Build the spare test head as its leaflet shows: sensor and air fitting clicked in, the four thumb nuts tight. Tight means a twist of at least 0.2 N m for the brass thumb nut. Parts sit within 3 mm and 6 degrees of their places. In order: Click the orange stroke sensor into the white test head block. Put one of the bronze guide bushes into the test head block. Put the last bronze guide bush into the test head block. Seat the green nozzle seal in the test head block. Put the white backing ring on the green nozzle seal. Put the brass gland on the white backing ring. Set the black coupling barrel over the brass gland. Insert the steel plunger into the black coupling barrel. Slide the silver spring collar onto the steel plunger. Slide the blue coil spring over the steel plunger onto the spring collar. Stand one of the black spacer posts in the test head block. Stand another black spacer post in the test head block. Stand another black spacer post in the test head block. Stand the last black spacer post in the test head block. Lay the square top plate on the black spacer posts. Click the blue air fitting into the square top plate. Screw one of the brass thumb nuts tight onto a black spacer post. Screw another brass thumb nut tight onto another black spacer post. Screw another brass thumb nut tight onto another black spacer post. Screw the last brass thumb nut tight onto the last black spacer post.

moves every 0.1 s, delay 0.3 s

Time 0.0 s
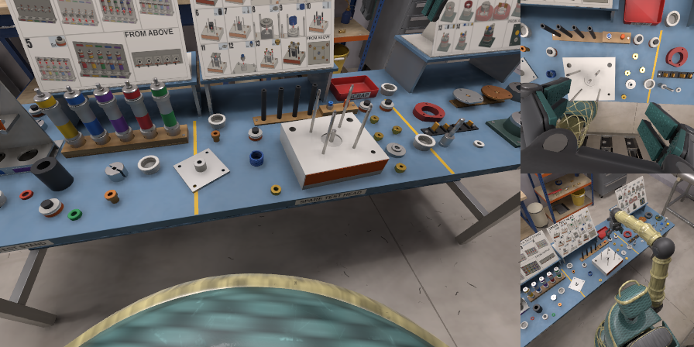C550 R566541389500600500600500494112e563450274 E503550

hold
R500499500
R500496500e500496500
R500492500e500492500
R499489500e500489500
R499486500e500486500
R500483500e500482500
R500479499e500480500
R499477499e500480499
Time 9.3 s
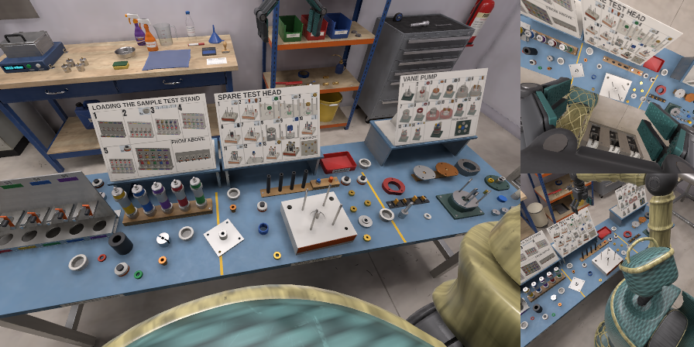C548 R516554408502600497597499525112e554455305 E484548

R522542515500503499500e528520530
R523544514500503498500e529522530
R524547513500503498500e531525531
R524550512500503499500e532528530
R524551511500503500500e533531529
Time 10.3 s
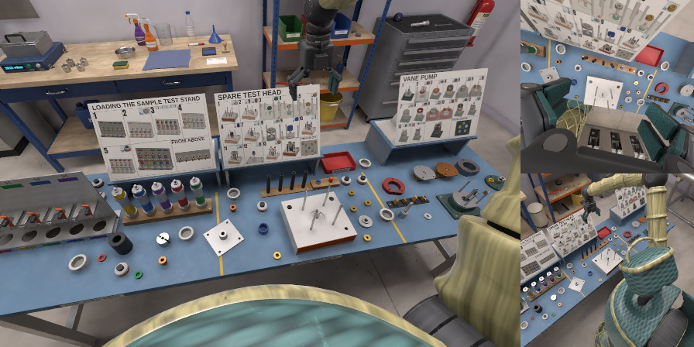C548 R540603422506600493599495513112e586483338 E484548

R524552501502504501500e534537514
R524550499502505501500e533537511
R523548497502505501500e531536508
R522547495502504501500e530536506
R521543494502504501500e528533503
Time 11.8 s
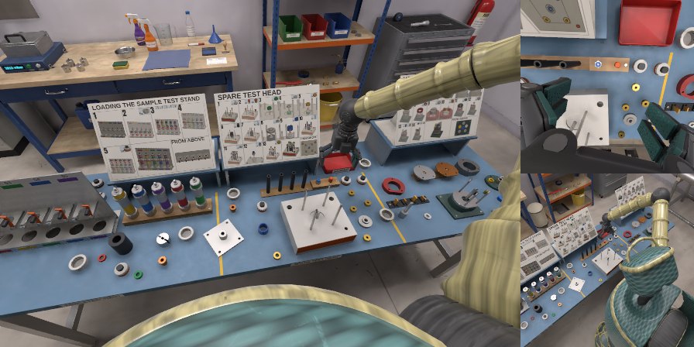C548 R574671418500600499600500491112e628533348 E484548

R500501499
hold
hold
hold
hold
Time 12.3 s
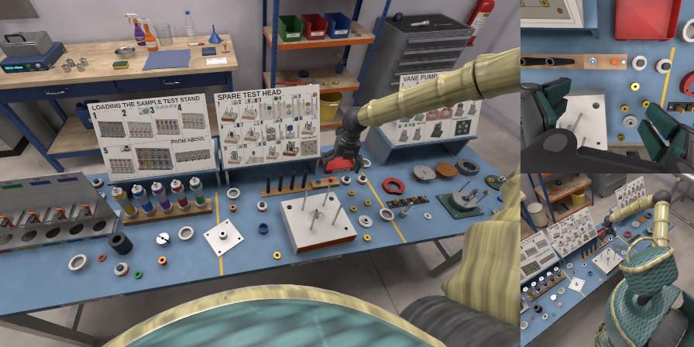C548 R576675417500600500599500490112e629535347 E484548

R498499500
R498498500
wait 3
R502507509500501500460
R505516519500500500460
R506525528500500500460
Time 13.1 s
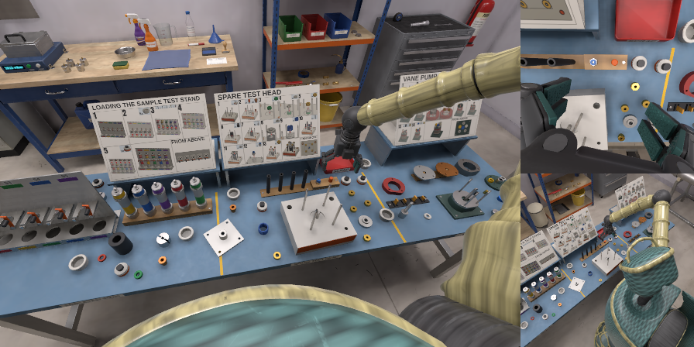C548 R576674417500600500599500490112e629535348 E484548

R507532531501500500460e487528519
R505532523501500500470
R504528512
R501519505
R499511501
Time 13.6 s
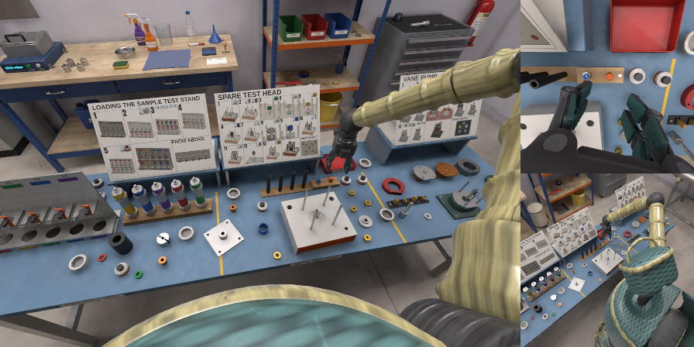C548 R579687429500600499599500489057e623547356 E484548

R499505499
R500503499
hold
hold
hold
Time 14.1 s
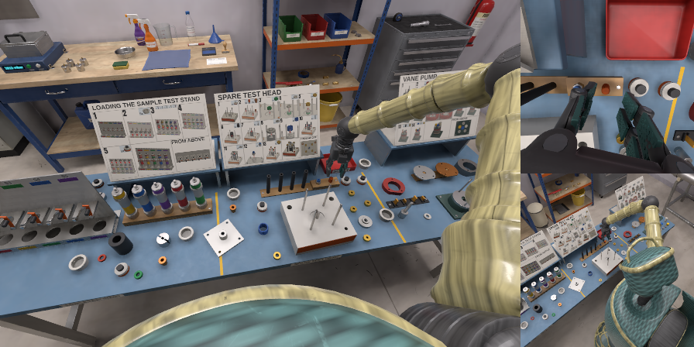C548 R579695432500600500599500489046e620551359 E484548

R497511502500500500487
R496522504e493516507
R497527503
R499525501
R499517499
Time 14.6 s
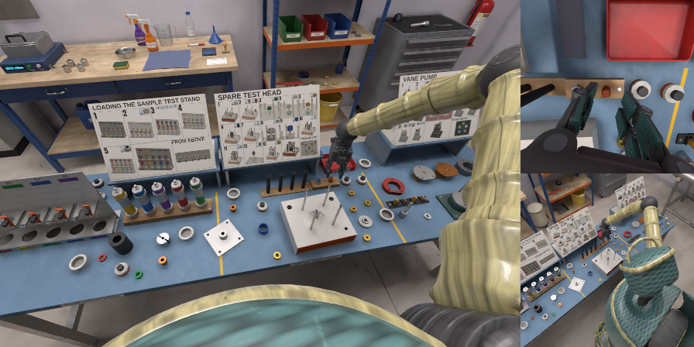C548 R578700433500600500599500489032e618555361 E484548

R499509499
R499505499
R500503499
R500501500
R500500500500500500475
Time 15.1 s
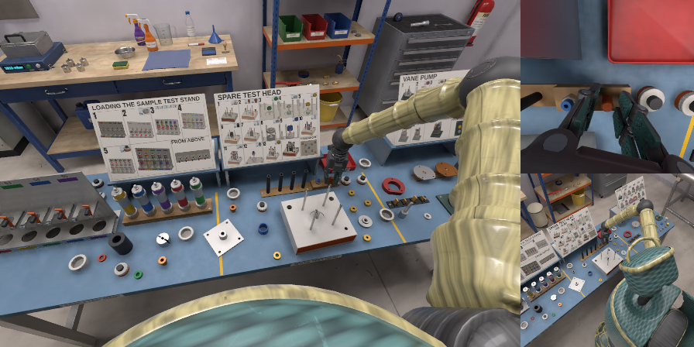C548 R578709433500600500599500489033e615560364 E484548

hold
hold
hold
hold
hold
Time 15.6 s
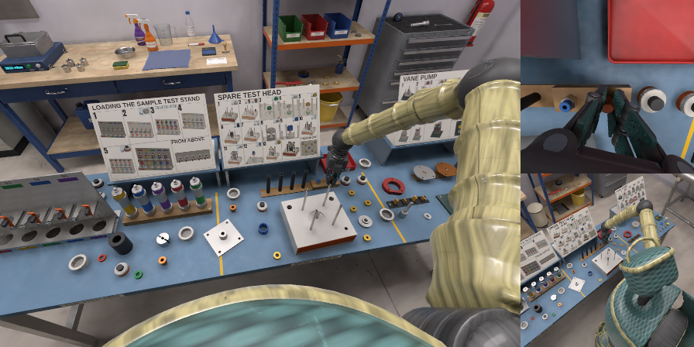C548 R578709433500600500599500489013e615560364 E484548

R499487500
R499472500e510482491
R500458499e515476487
R501451499500501500500e515471485
R502447500e515470483
R504448499499501500500e516472481
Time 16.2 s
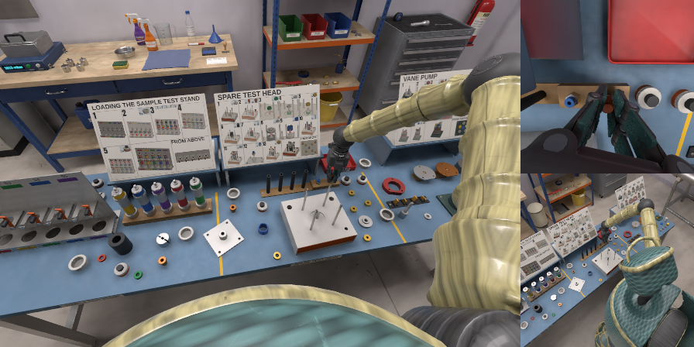C548 R578701433500600500599500489013e619554360 E484548

R510455492499502500500e521475477
R514463481e525479474
R510476465500502500500e526482472
R502487452e524484472
R496493446499501499500e521486474
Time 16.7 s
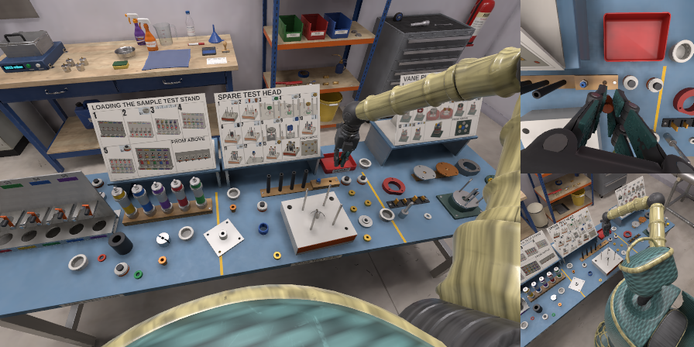C548 R582675431500600501599501487013e630539349 E484548

R494495446e520489475
R494496446499501500500e519491475
R494497445e518492475
R494499445499501500500e516494477
R494503446e514496480
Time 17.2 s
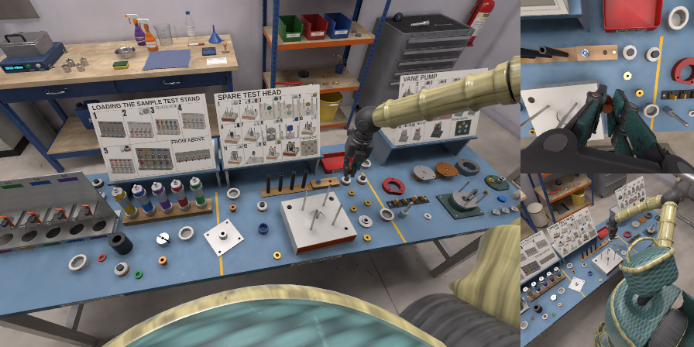C548 R583669405500600501599500485013e642532333 E484548

R494510448498501500500e512501485
R494518451499502500500e508505492
R496529461e503512502
R497536473499501500500e501520510
R498533485499501500500e501521511
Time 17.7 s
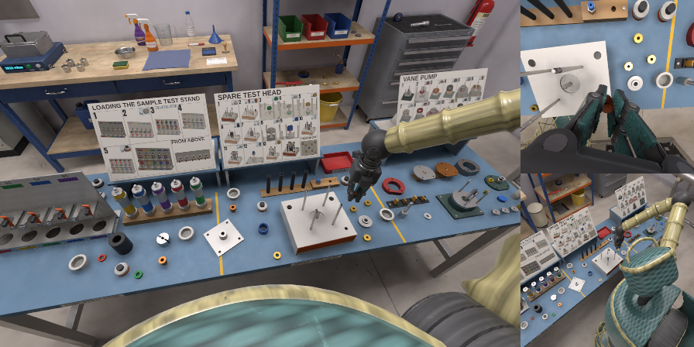C548 R580672376500600501598500483013e650531324 E484548

R499525494
R500517498
R500510499
R499506500
R499504500
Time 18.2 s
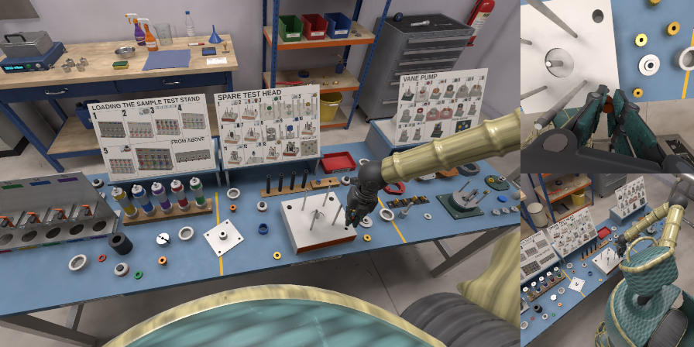C548 R579688366500600500598500481013e649540329 E484548

R499503500
R500502500
hold
R499500499
hold
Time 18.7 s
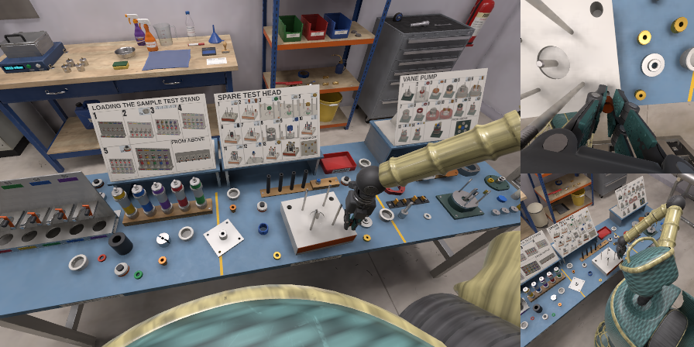C548 R579691366500600500598500481013e648542331 E484548

hold
R499505500
R498510499
R498511499
R499508500
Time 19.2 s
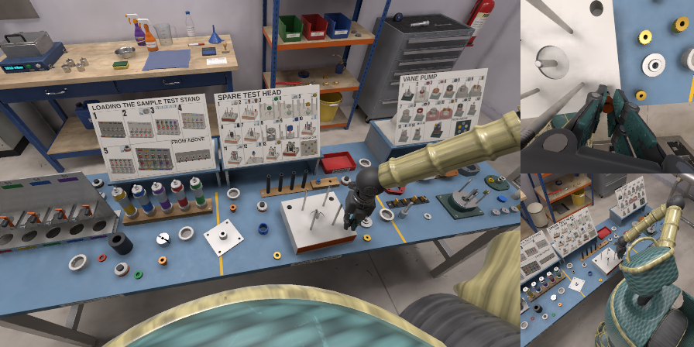C548 R579692366500600500598500481013e648542332 E484548

R500504499
hold
hold
R499504499
R499508499e501507502
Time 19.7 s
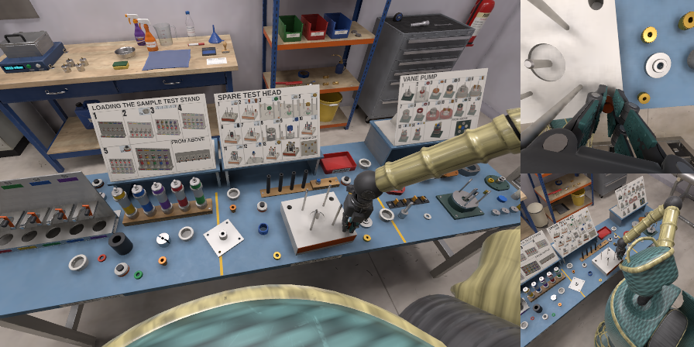C548 R578696366500600500598500481013e647545334 E484548

R499509499e500508503
R500508499
R499506499
hold
hold
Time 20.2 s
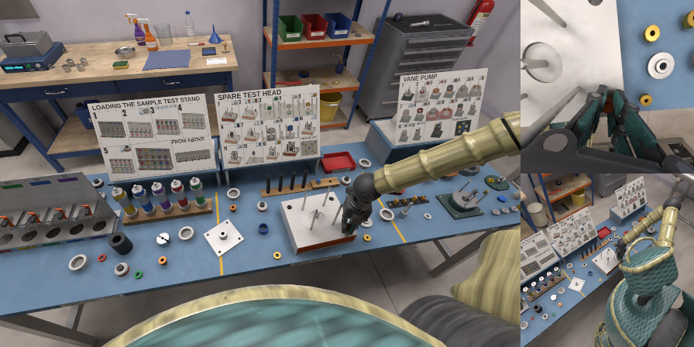C548 R578699366500600500598500481013e646547335 E484548

R500502499
R500499499
R499498499
hold
R499498499
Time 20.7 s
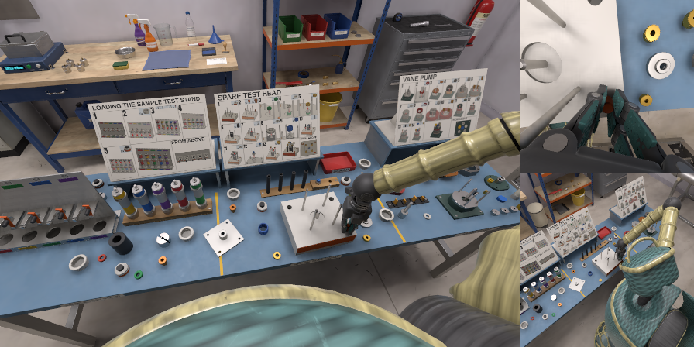C548 R578699366500600500598500481013e646547335 E484548

hold
R499498499500500500514
R499498499500500500511
hold
hold
hold
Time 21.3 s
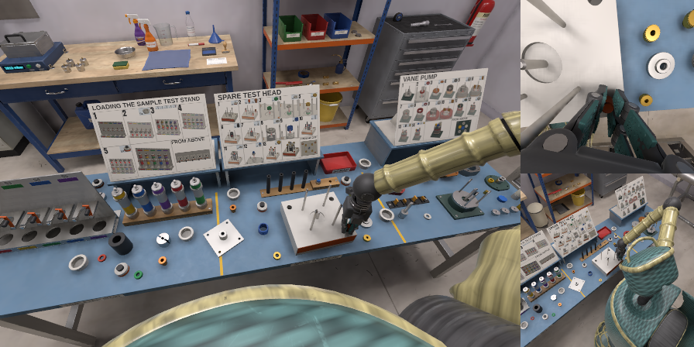C548 R578698366500600500598500481025e646546335 E484548

hold
hold
R500487499
R500474500e510488483
R498464500e517489474
R498459499500499500500e510479477
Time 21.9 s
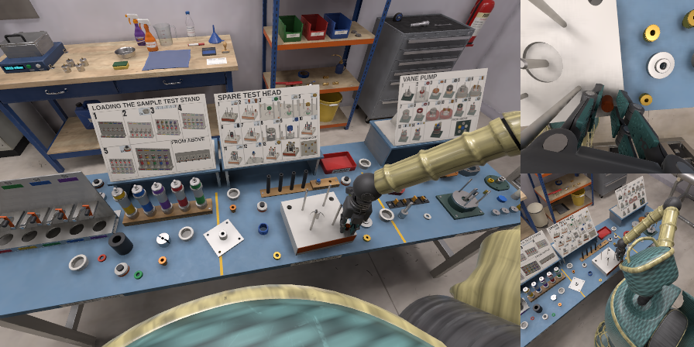C548 R579696365500600500598500481024e647545333 E484548

R496453501500498500500e499464484
R493448503499497499500e496460485
R488447504499497499500e495464485
R483449504500497499526e492468489
R475454506500497500500e487472498
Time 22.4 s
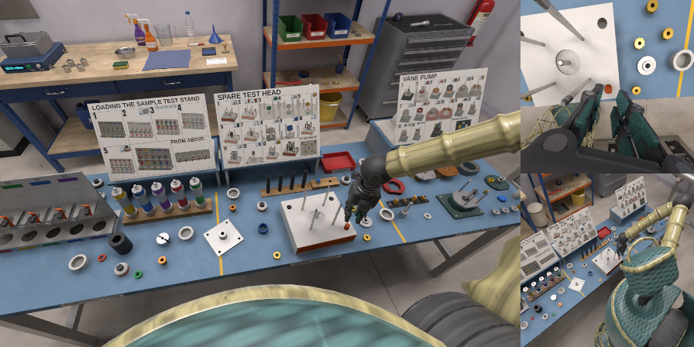C548 R577673366499600500599501483024e651531321 E484548

R465461510499496500500e481476510
R456474513499496500500e471481525
R451487514500496500500e462485535
R448498514500497500500e456489542
R448507513500497500500e452495545
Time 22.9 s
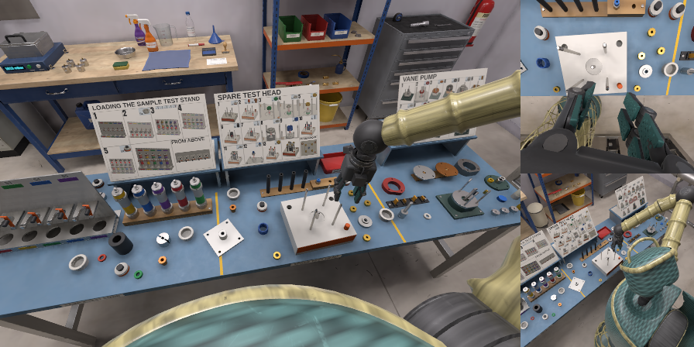C548 R562651370500600500599500490050e642517324 E484548

R449515513500497501500e450500544
R450519513500497501500e451505541
R451522513e450509539
R452523512501498501500e450512536
R452524512501497501500e451514533
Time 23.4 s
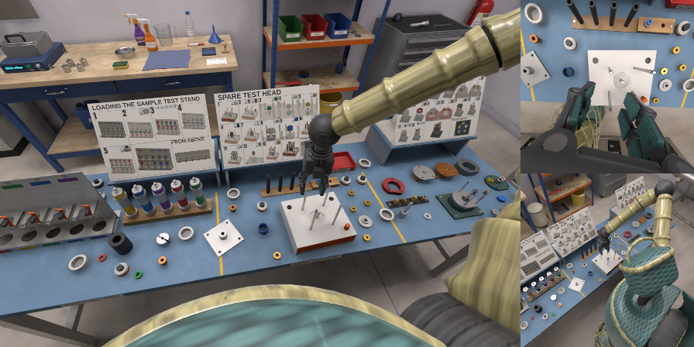C548 R535655377501600500600499495050e615514348 E484548

R452524512e452517530
R452524513500498501500
R452524513500497501500
R452525512e454522522
R452525512501498501500e457524519
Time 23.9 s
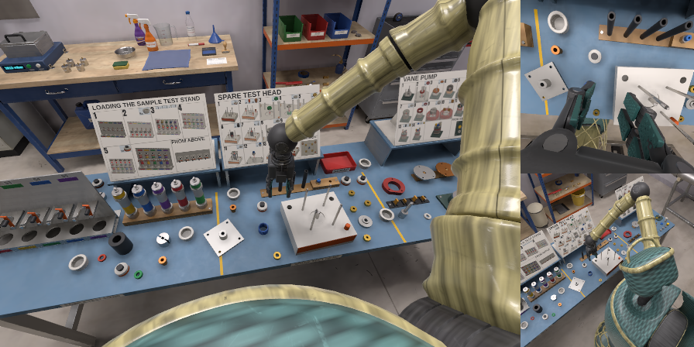C548 R509668384501600500600499499050e587522365 E484548

R453524512501498501500e456525517
R453524512501498501500e457524514
R454526512501498501500e457526512
R455529511501498501500e459531511
R465531509501498501500
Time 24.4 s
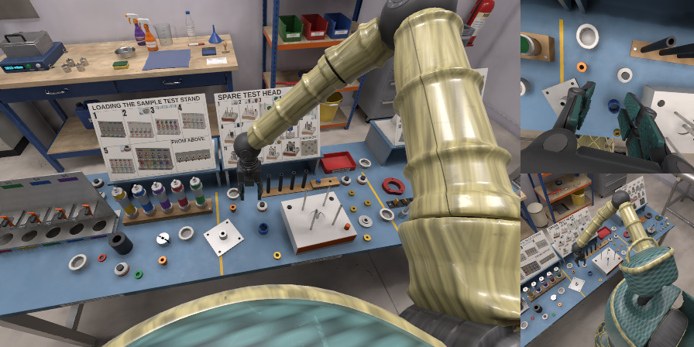C548 R483682391501600499600499503050e562535376 E484548

R478531506501498501500
R489524503501498501500
R497516500
R500509500
R500505500
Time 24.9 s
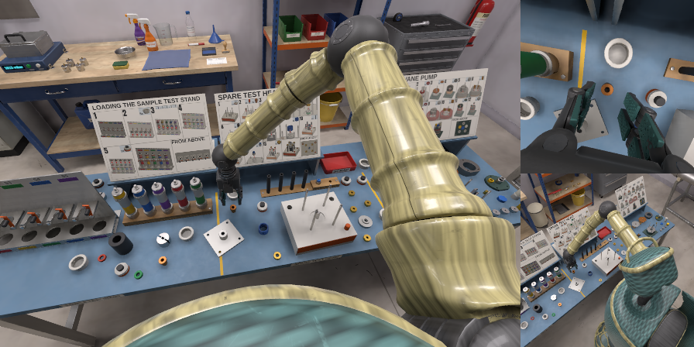C548 R468697395500600500600500506050e545549380 E484548

hold
hold
hold
R501510500500500500493e502511502
R502519501
R502522501
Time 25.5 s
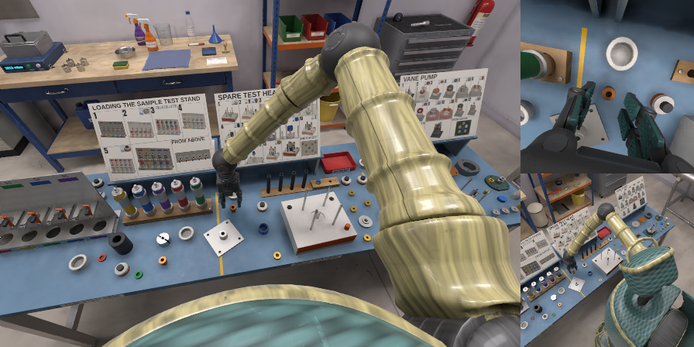C548 R468700395500600500600500507050e544551380 E484548

R500518501
R499512499
R500506499
R500503501
R500503501
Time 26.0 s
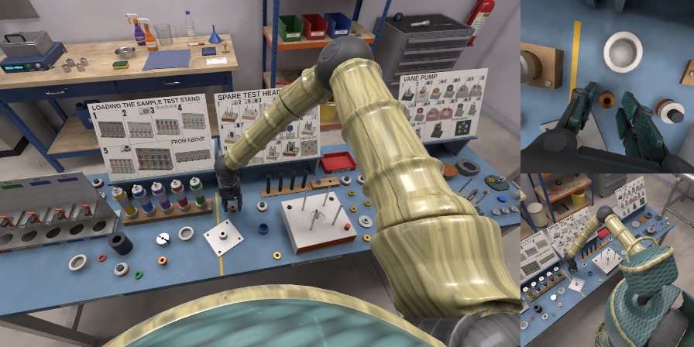C548 R468709395500600500600500507043e542558381 E484548

hold
hold
R500499499500500500471
hold
hold
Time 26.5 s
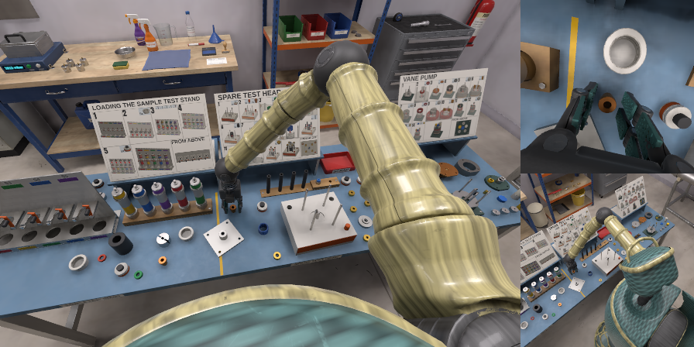C548 R468711395500600500600500507043e542559381 E484548

hold
hold
hold
R500487500e506491499
R502472501500501500500e512481498
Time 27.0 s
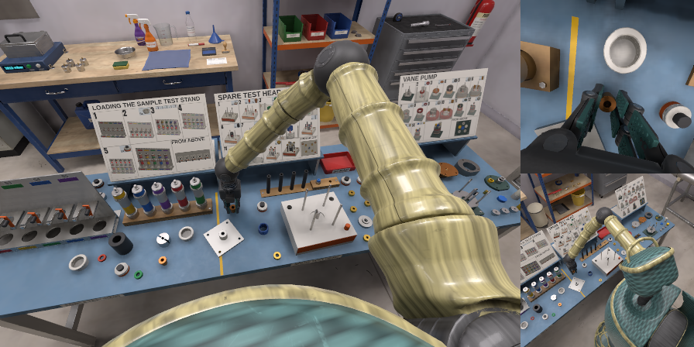C548 R468711395500600500600500507023e542559381 E484548

R508459504500502500500e519470496
R515454505500503500500e526468495
R523455509499503500500e534469493
R530459512499502500500e538473492
R536465514499502499500e542478491
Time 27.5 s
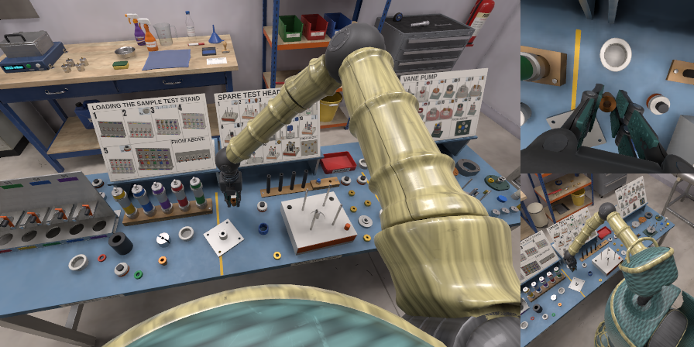C548 R472695397500600501600500504023e550547380 E484548

R540469516500502499500e543481490
R543473517500502499500e543485489
R544474516499502500500e543486487
R545476513499503500500e543487485
R546476511e543489484
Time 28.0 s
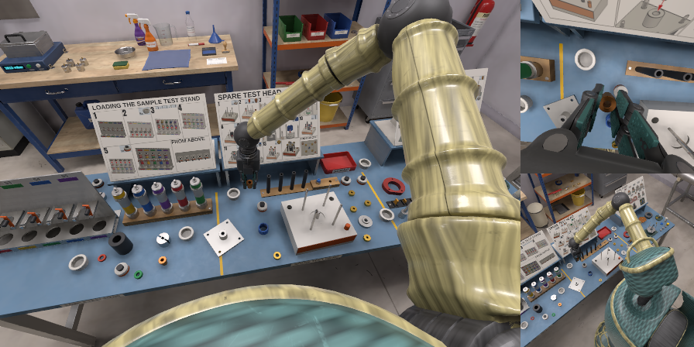C548 R492676405500600501600500500023e573535374 E484548

R547476508500502499500e543488482
R547476505500502499500e543488479
R547477501500502499500e543489477
R548477498500503499500e544490474
R548476495e544491472
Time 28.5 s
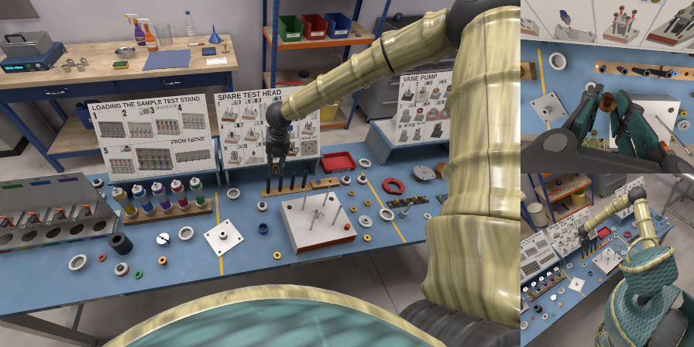C548 R517663410499600500600501496023e597528364 E484548

R547477492499502500500e543493470
R547479489499503499500e543495468
R548483487500503499500e543500466
R549494486500503499500e541505468
R547507487499504499500e536512473
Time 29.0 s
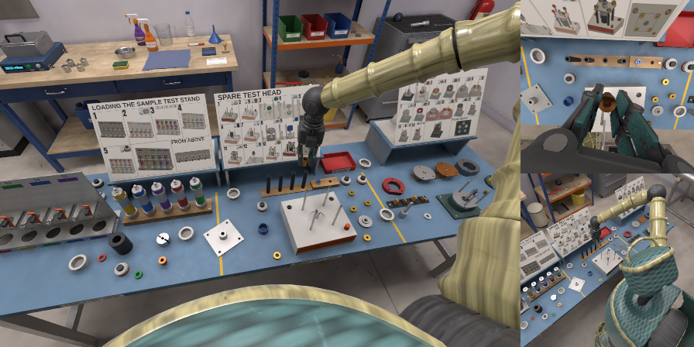C548 R543650408499600500600501491023e622524348 E484548

R540524489499504499500e525517484
R531539491500503499500e514519495
R521547494500503499500e503519506
R513550496500503499500e497521513
R507549498
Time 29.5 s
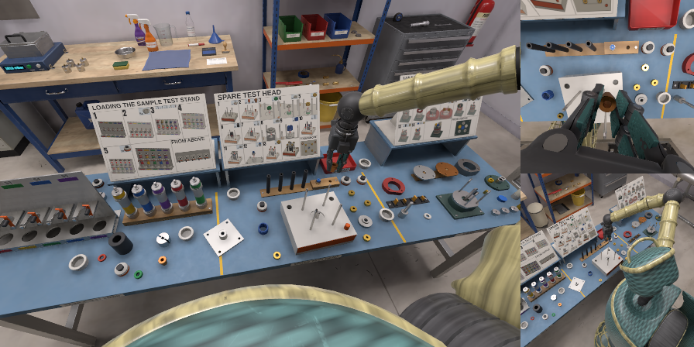C548 R566658401500600500599500485023e639531336 E484548

R503545498501502500500
R501535499
R500525499e494513510
R499515499
R500510499
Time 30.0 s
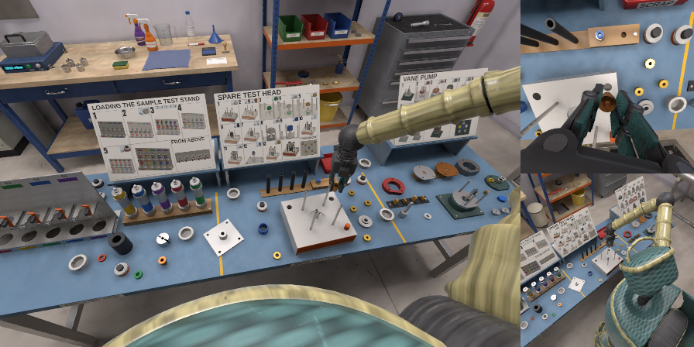C548 R571683400500600499598500481023e635540345 E484548

R499506500
R499504500
R499502499
R500502499
hold
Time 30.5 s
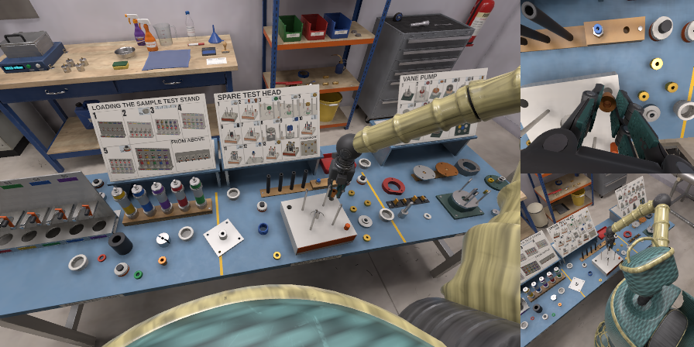C548 R571689400500600500598500481023e633544347 E484548

hold
hold
R499504499
R500509499
R500510500
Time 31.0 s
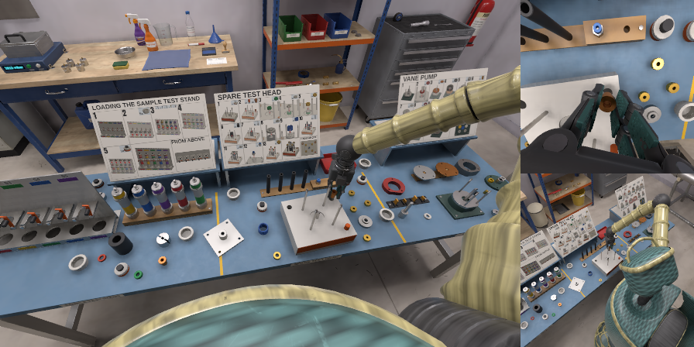C548 R571690400500600500598500481023e633544348 E484548

R500508500
R500506500
R500505500
hold
hold
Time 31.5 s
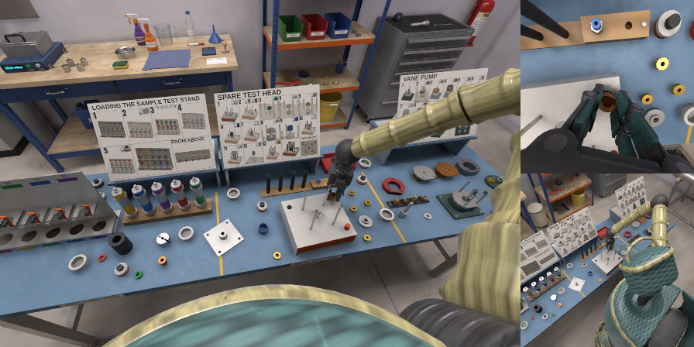C548 R571695400500600500598500481023e631546350 E484548

R499499499
hold
R499500499
R500504499e502505500
R500508499
R500509499
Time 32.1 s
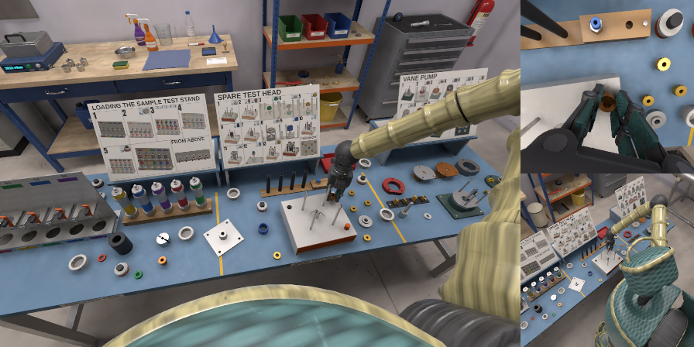C548 R571696400500600500598500481023e630546350 E484548

R499508499
R499504499
R499504499
hold
hold
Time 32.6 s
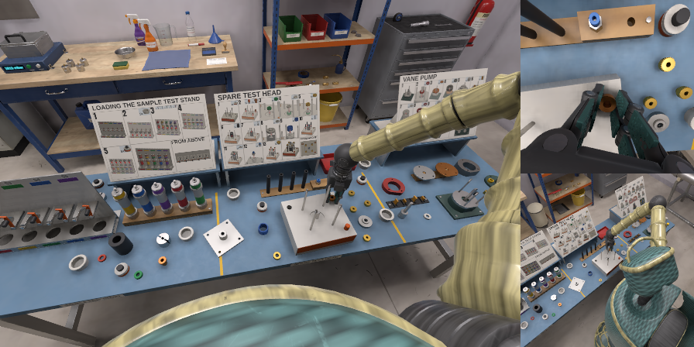C548 R571699401500600500598500481023e630549352 E484548

R500504499500500500514
R500504499500500500510
hold
hold
hold
hold
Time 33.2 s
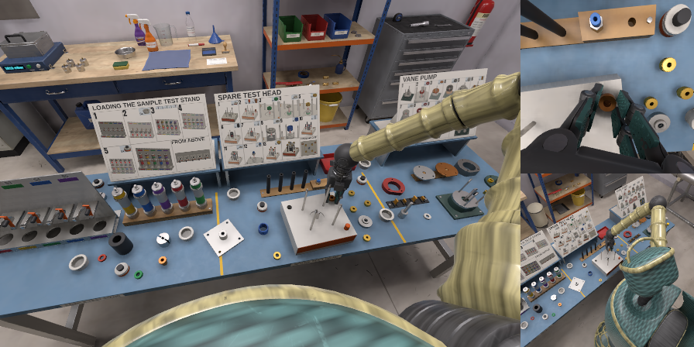C548 R571699401499600500598501481033e630549352 E484548

R500491499
R500477499500499499500e508488490
R499461500500498499500e514482483
R497451499500497500500e516479479
R494447498500496500500e514477479
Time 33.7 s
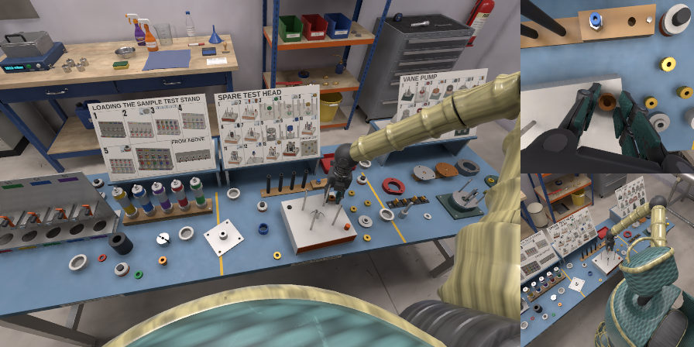C548 R571697400500600500598500481033e632546349 E484548

R491448498499496500500e510477481
R486449498499495500500e505478485
R480452497499495499516e501479490
R472456496500494499500e493479497
R464462494500494500500e486479503
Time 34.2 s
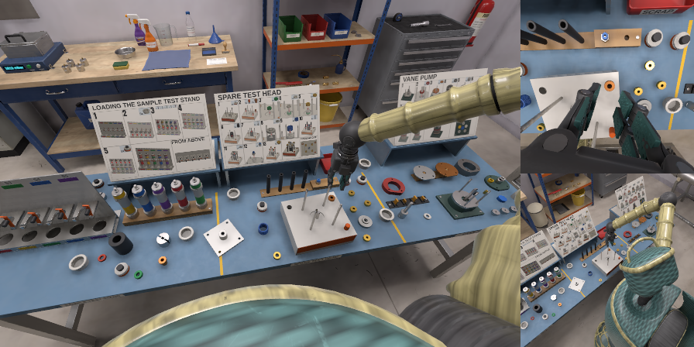C548 R568670400499600500599501488033e639534338 E484548

R456472493499494500500e477480512
R451483492499494500500e469482519
R448494492499494500500e464486524
R447502491500495500500e461491527
R449508491500495500500e459495528
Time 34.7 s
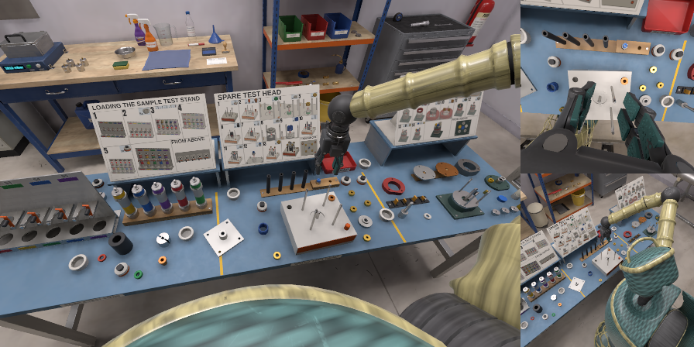C548 R550650397500600500600500499049e629523342 E484548

R450513491500495501500e457498527
R450515490500496501500e456501526
R450516489500496501500e455503525
R450517488500496501500e455505524
R451517487500496501500e454506522
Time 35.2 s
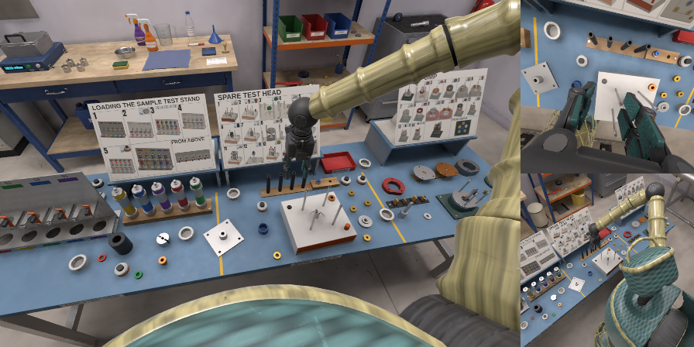C548 R522653391501600500600499509049e605520357 E484548

R452517485500496501500e454506519
R452517484500496501500e453510518
R452517483501496501500e453510516
R453517483501496501500e453509513
R454517481500496501500e452511511
